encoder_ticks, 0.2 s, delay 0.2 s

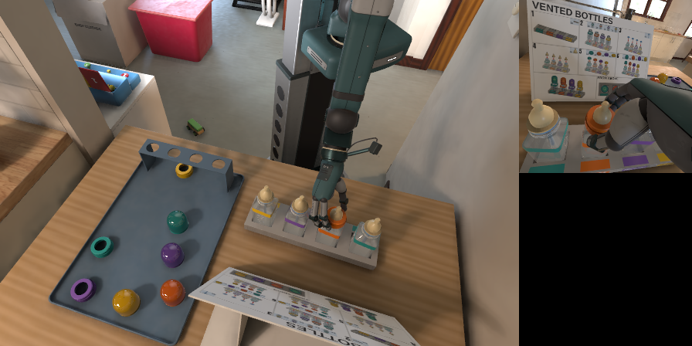R joints 38 39 124 -29 43, 508 -303 131, 47 16 -87, 33 -94 1, 55, tips 14 12 124, 22 83 125, 3 82 125. Torso joints 708. Base. Camera 773 -640 812, -54 26 -80, 42 91 2
2477,2491,3461,1713,2535,55,14,12,124,22,83,125,3,82,125,708,0,0,2048

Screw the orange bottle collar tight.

2447,2470,3372,1920,1988,58,15,11,124,22,83,125,3,82,125,708,0,0,2048
